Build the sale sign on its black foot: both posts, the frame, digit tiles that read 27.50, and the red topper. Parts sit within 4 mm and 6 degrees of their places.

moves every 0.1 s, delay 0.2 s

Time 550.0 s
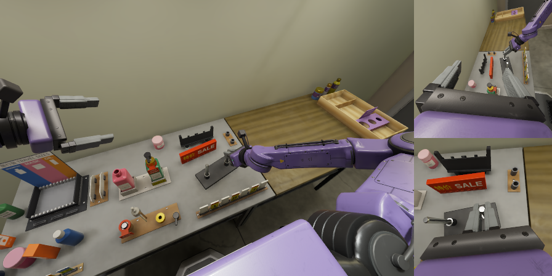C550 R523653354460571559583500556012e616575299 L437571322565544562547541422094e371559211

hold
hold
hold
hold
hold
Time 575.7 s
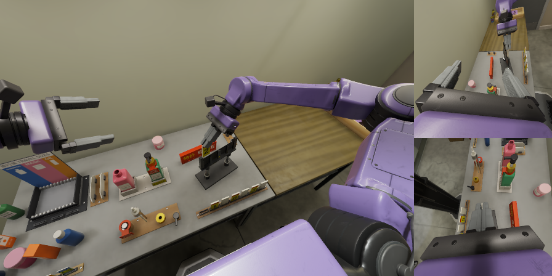C550 R499614335446575462442500581004e599556313 L437571322565544562547541422094e371559211

R500507500
R500507500
R500507500
R500508500
R500508500
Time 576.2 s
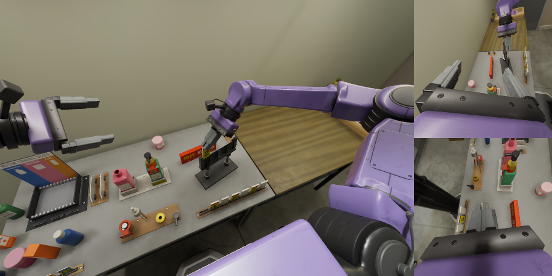C550 R499617335446575462442500581004e599557313 L437571322565544562547541422094e371559211

R500508500
R500508500
R500508500
R500508500
R500508500
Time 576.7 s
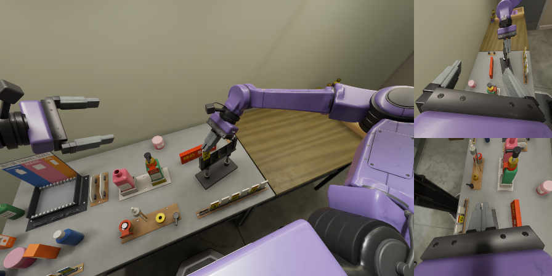C550 R499620335446575462442500581004e598558314 L437571322565544562547541422094e371559211

R500508500
R500508500
R500507500
R500507500
R500508500
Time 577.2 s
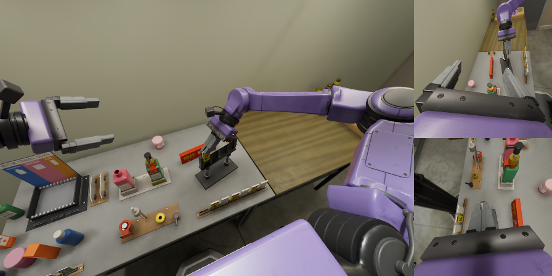C550 R499623335446575461442500581004e598559315 L437571322565544562547541422094e371559211

R501508499
R501508499
R500508500
R500508500
R500508500
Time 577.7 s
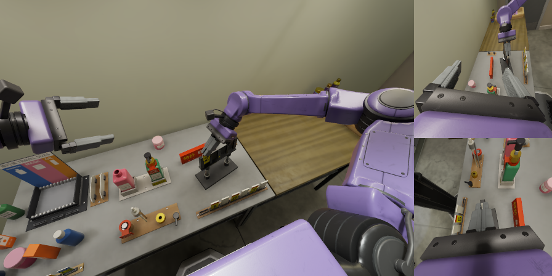C550 R499626334446575461442500581004e598560315 L437571322565544562547541422094e371559211

R500508500
R500508500
R500507500
hold
hold
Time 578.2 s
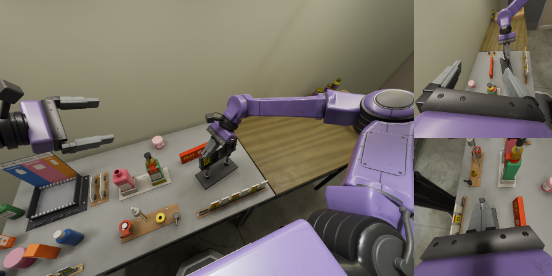C550 R499629334446575461442500581004e597561316 L437571322565544562547541422094e371559211

hold
R500502500500500500528
hold
hold
hold
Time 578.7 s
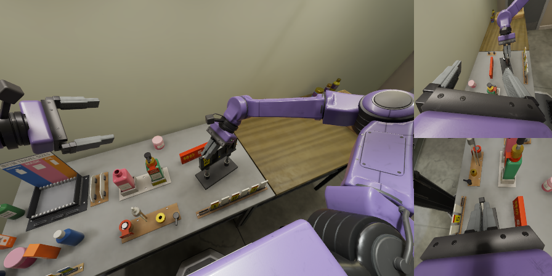C550 R499630335446575462442500581032e597561316 L437571322565544562547541422094e371559211

hold
hold
R500490500
R502482499
R510477496500501500500
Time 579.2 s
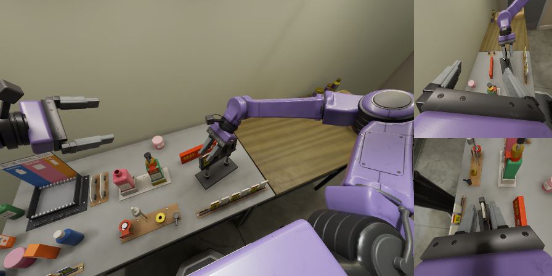C550 R499629334446575461442500581032e597561316 L437571322565544562547541422094e371559211

R521479490500503500500
R534489485500505500500
R545500480500507500500
R551510477500508500500
R554517475500508499500
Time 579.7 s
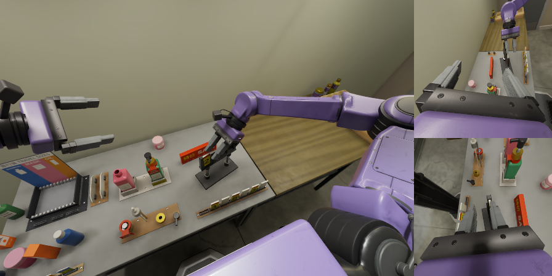C550 R507624331444575464446500584032e608563307 L438571322566543562547541422094e371559211

R555523474500508499500
R555527474500508499500
R553532474500508499500
R551536476500508499500
R543542480500507499500
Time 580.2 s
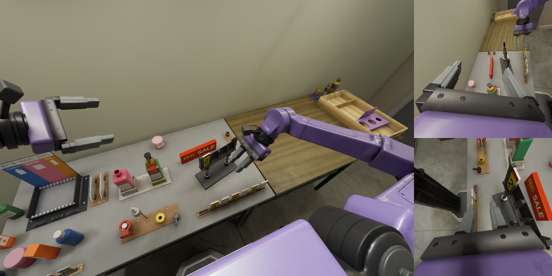C550 R529632322441575471456499590032e624584282 L437571322566543562547541422094e371559211

R534544484499505499500
R522539490
R512531495
R505519498
R502510500
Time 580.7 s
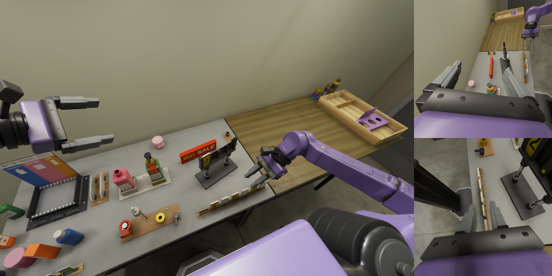C550 R541647316439575475462500592032e626593265 L437571322565544562547541422094e371559211

hold
hold
hold
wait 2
R497507498
R494514497e499505502
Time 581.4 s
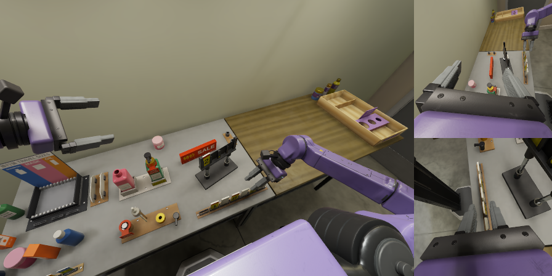C550 R541650316439575475462500592032e626593265 L437571322565544562547541422094e371559211

R491522495500501500500e498505505
R489527495
R490525495
R492521496
R495513497
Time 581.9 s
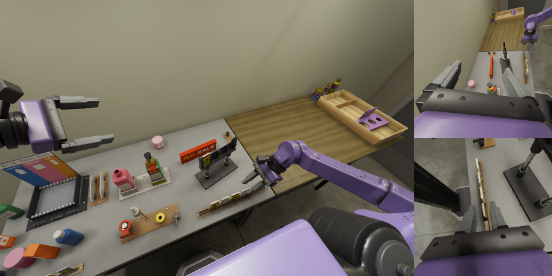C550 R538658314439575475462500593032e626594267 L437571322565544562547541422094e371559211

hold
hold
hold
hold
R500500500501500500468
hold
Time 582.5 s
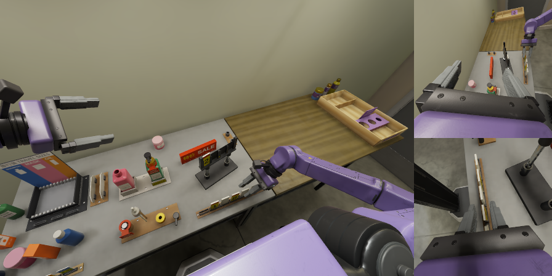C550 R537660313439575475462500593032e625594268 L437571322565544562547541422094e371559211

hold
R500500500500500500500
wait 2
R500490500
R500479501500501500500
R500467507500505500500
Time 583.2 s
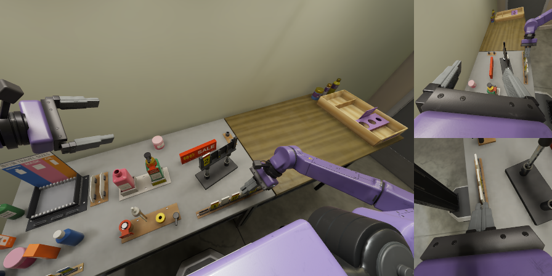C550 R537660313439576476462500593004e625594268 L437571322565544562547541422094e371559211

R501462514500511500500
R502462522500517500500
R502466528500522500500
R503470532500524500500
R503473533500525500500
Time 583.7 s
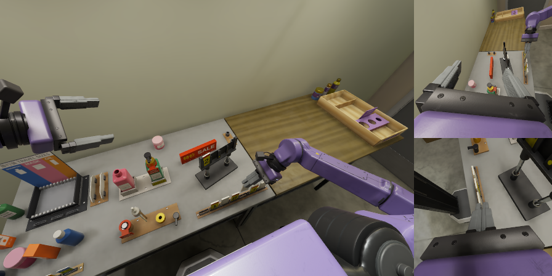C550 R537648318437576483474500596004e626596263 L437571322565543562547541422094e371559211

R504475534500526500500
R504476534500526500500
R504477534500526501500
R504478533500526501500
R504478533500526501500
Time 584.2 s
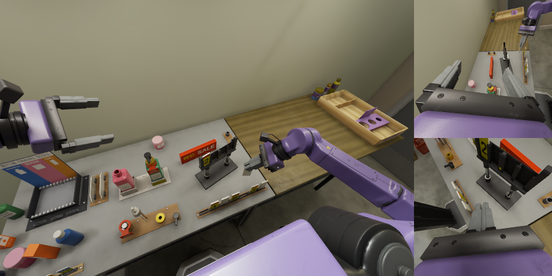C550 R539638331435576505508500600004e625599261 L437571322565544562547541422094e371559211

R505479533500526500500
R505479532501526500500
R504480531501527500500
R504480530501527500500
R503480528500527500500
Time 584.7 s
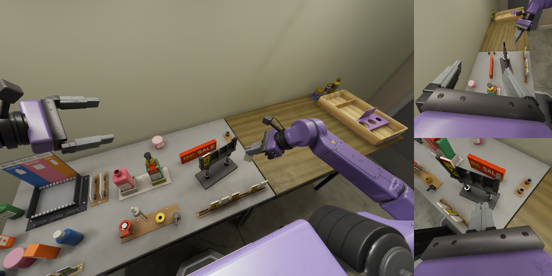C550 R541629345442576529545500589004e624599264 L437571322565544562547541422094e371559211

R502480527500526500500
R502481525500526500500
R501481524500526500500
R501482522500526500500
R499482521500526500500
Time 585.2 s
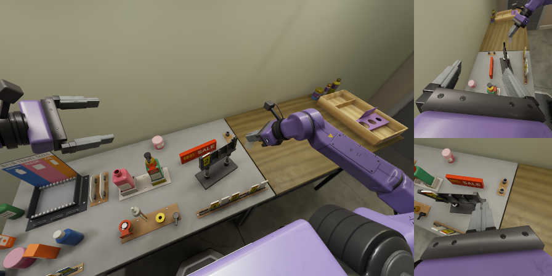C550 R542622355454576546571500571004e624595271 L437571322565544562547541422094e371559211

R499482519500526500500
R497483517501526500500
R497483515501527500500
R495484512500527500500
R494484510500526500500
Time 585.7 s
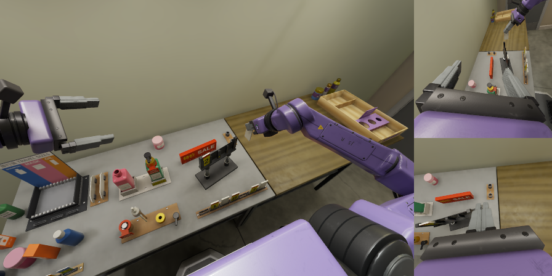C550 R541615362473576559591500542004e623585283 L437571322565544562547541422094e371559211

R493485508500526500500
R492486506500526500500
R490486503500526500500
R488487500500526500500
R486488497500526500500
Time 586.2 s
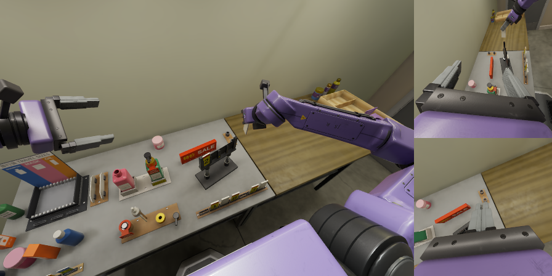C550 R539609366495576565600499508004e617566297 L437571322565544562547541422094e371559211

R484489494500526500500
R482489490500526500500
R479490487500526500500
R476491482500526500500
R474493479500526500500
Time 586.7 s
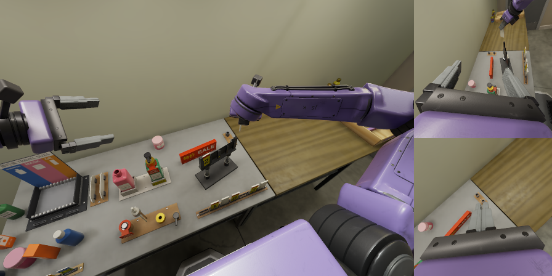C550 R533604364518576563596500473004e601549308 L437571322565544562547541422094e371559211

R471494474500526500500
R468496470500526500500
R466498467500526500500
R465502465500525500500
R466510466499524500500
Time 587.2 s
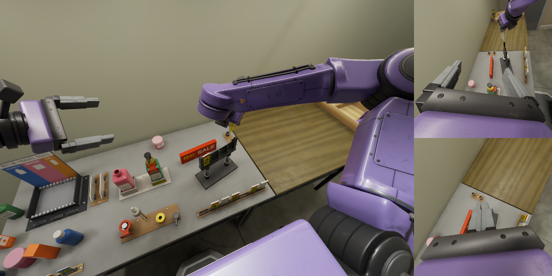C550 R522602355539576553581500441004e579538315 L437571322565544562547541422094e371559211

R470519469499522500500
R478524478499516500500
R487524487500510500500
R495517494
hold
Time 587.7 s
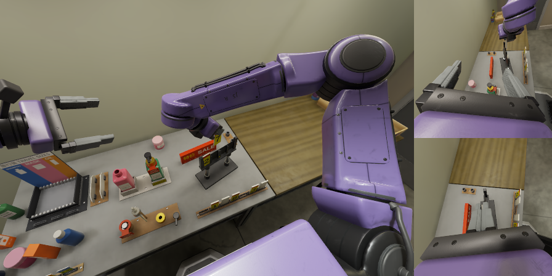C550 R511607344553576539560499420004e561539320 L438571322565544562547541422094e371559211

hold
hold
R500500500
hold
hold
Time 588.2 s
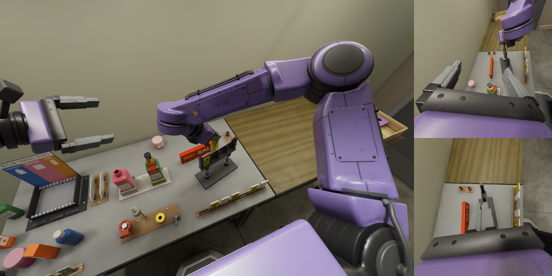C550 R510610343554576537558500418004e560541321 L437571322565544562547541422094e371559211

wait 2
R500501500
R500503500
R500506500
R500507500
R500508500
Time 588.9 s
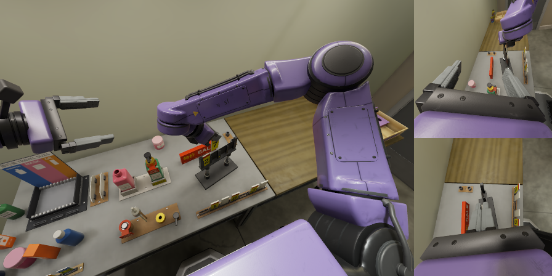C550 R510611343554576537558500418004e559541321 L437571322565544562547541422094e371559211

R500508500
R500508500
R500508500
R500508501
R500508501
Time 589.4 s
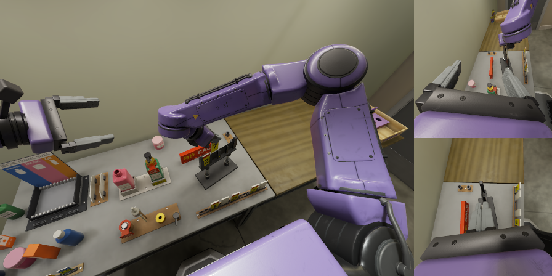C550 R510614343554576537558499418004e559543322 L437571322565544562547541422094e371559211

R500508500
R501508500
R501508500
R501508500
R500508500
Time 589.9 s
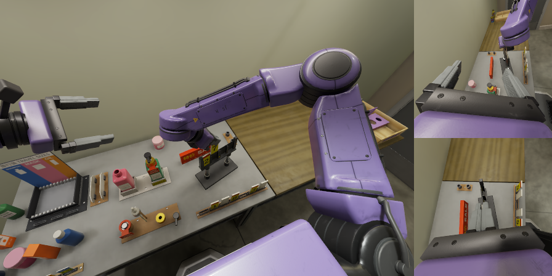C550 R510618343554576538558500418004e558545323 L437571322565544562547541422094e371559211

R500508500
R500508500
R500508500
R500508500
R500507500
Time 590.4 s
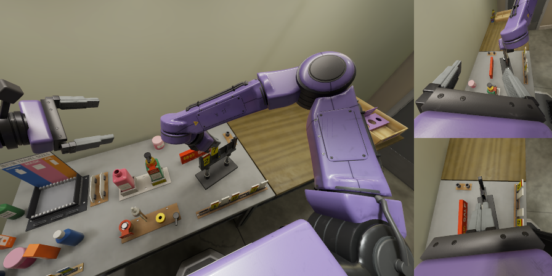C550 R510620343554576537558499418004e558547324 L437571322565544562547541422094e371559211

R500507500
R500508500
R500508499
R500508499
R500508500
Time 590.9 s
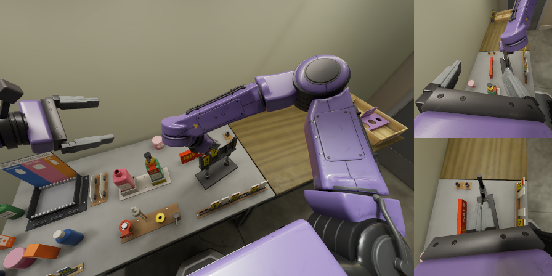C550 R510624343554576537558499418004e557549325 L437571322565544562547541422094e371559211

R500508500
R501508500
R500508500
R500507500
R500507500
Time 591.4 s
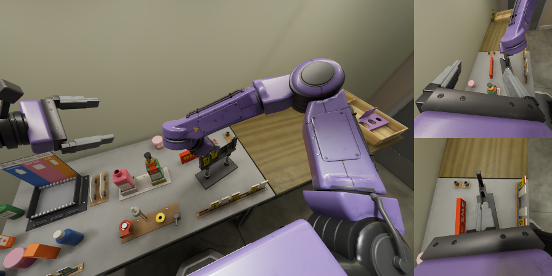C550 R510627343554576537558499418004e557550326 L437571322565544562547541422094e371559211

R500507500
R501507500
hold
hold
hold
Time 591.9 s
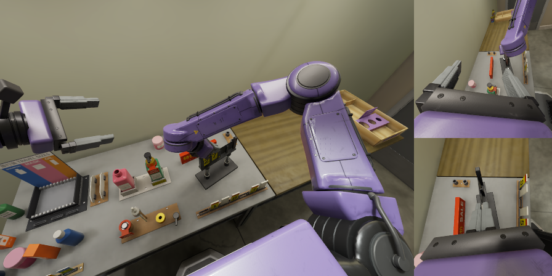C550 R510630343554576538558499418004e556552326 L437571322565544562547541422094e371559211

hold
R500501500500500500528
hold
hold
hold
hold
